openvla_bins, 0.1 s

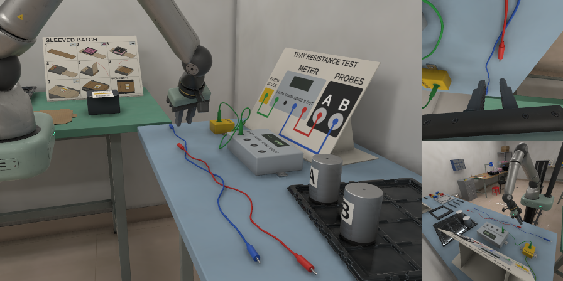R -80 -59 1154, -20 62 76, -87 23 -42, 24. Camera 1192, 0 -95 -32

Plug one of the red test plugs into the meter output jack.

127 133 126 135 130 137 55
